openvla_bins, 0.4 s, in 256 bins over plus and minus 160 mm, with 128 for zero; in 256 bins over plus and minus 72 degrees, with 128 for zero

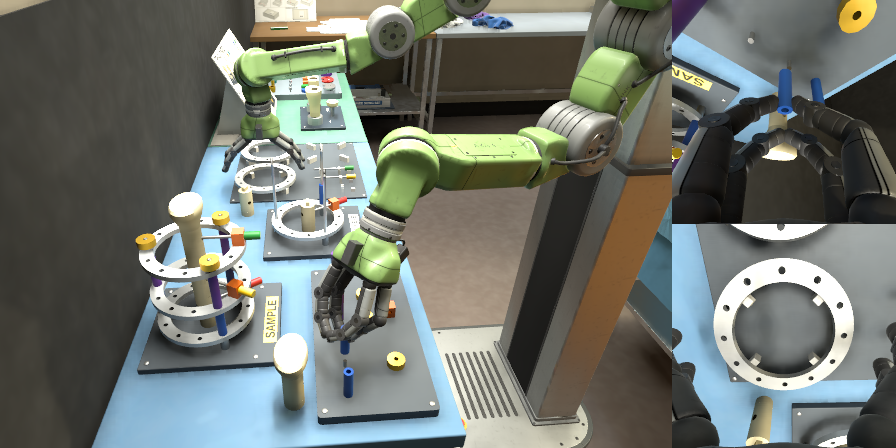R -182 -145 1190, 0 79 61, 100 -5 6, 126, tips 18 -95 132, 18 95 133, -18 94 134, -18 -96 133. L 3 150 660, -36 91 19, 68 40 -61, 8, tips 18 12 146, 18 -11 146, -18 -4 146, -18 6 146. Base. Camera 564, 0 -84 -54

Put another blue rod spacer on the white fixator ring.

128 128 128 128 128 128 255 128 128 128 128 128 128 128 128 128 128 128 128 122 64 149 128 141 136 0 128 128 128 128 127 129 128 128 128 128 128 128 128 128 128
